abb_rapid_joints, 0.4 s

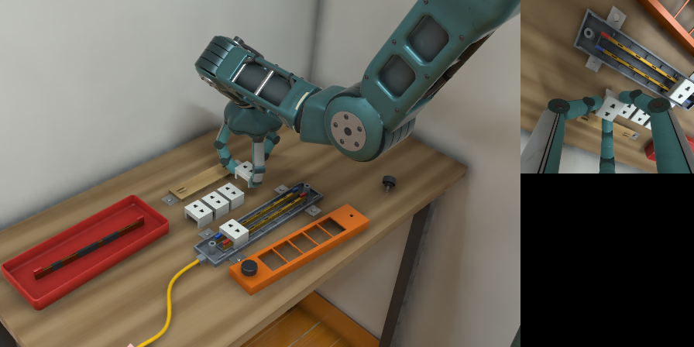R joints -5 17 74 -40 -93 -89, 479 -38 53, 0 0 -100, -3 100 0, 33, tips 0 -17 149, 25 15 153, -24 14 153. Torso joints 734. Base. Camera -174 577 733, 57 -56 -61, -67 -74 5
MoveAbsJ [-4.6,17.5,73.8,-39.9,-92.8,-88.6], vmax, fine, tool0;
g_MoveTo 33.2;
Set_thumb [0.0,-17.3,149.3];
Set_index [25.3,14.6,153.0];
Set_middle [-24.4,14.1,152.8];
Set_torso [734.2];
Set_base [0.0,0.0,0.0];

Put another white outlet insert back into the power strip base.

MoveAbsJ [-11.8,8.6,89.3,-38.6,-102.2,-87.4], vmax, fine, tool0;
g_MoveTo 18.5;
Set_thumb [0.0,-14.3,148.3];
Set_index [4.3,3.6,144.0];
Set_middle [-4.5,3.1,143.8];
Set_base [0.1,0.0,0.0];
